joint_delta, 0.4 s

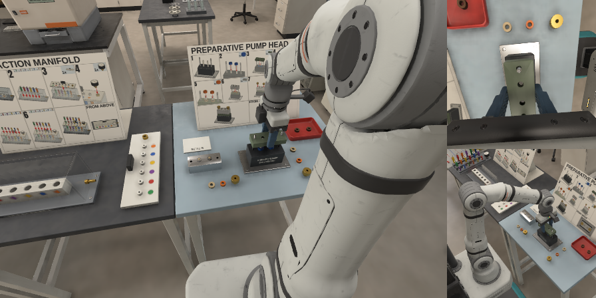R joints 9 4 120 0 55 -101, 449 -62 958, 0 -1 -100, -100 -4 0, 44. Torso joints 393. Camera 2 139 1423, 67 -9 -74, -14 -99 0

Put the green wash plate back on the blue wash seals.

R500523526500450501494
